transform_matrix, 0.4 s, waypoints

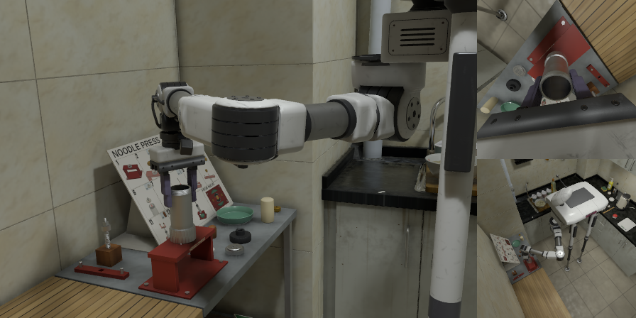R 661 86 186, 0 0 -100, 51 86 0, 50. Base. Camera 126 920 501, 41 -88 -23, -91 -42 -4
matrix: -0.857 0.515 0.005 0.661 0.515 0.857 -0.002 0.086 -0.005 0.001 -1.000 0.186; gripper: 0.050
base: 0.000 0.000 0.000

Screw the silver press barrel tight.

matrix: -0.884 0.467 0.003 0.660 0.467 0.884 0.007 0.086 0.000 0.008 -1.000 0.186; gripper: 0.065
